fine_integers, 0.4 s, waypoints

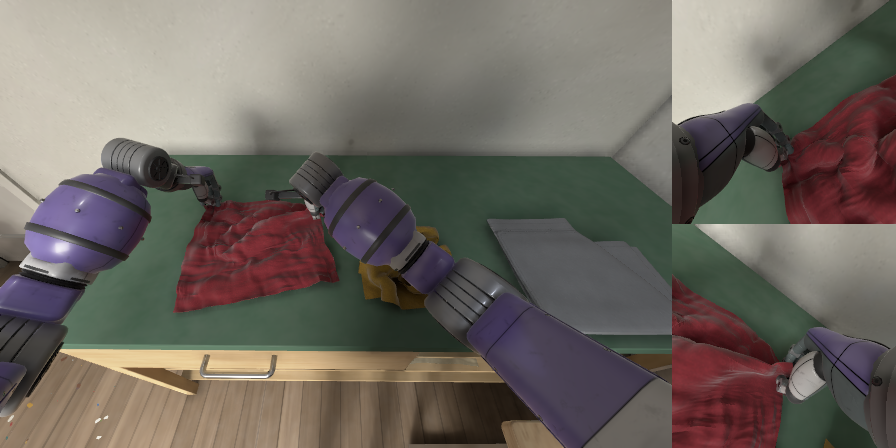R 598 47 144, 0 0 -100, 100 0 0, 2, tips 17 43 118, 20 58 122, 4 64 123, -12 66 122. L 612 306 167, 0 0 -100, -100 1 0, 0, tips 15 -53 119, 24 -53 124, 5 -58 125, -13 -53 122. Base. Head 0 49. Camera 164 0 605, 66 0 -75, 0 -100 0
59762,4706,14439,22197,22227,-12,233,1731,4331,11829,2036,5769,12234,421,6359,12294,-1215,6612,12196,61169,30559,16702,22113,-22296,-30,0,1479,-5289,11863,2364,-5296,12373,450,-5769,12457,-1280,-5270,12175,0,0,0,7,8515

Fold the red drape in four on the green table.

60085,4613,13945,22157,22184,70,2161,1474,2833,12383,2128,6546,12492,419,6556,12471,-1214,6553,12196,61168,30561,16708,22115,-22295,-28,0,1851,-6731,11054,2005,-4038,11838,496,-4913,12060,-1282,-5266,12177,-17,0,3,14,8510
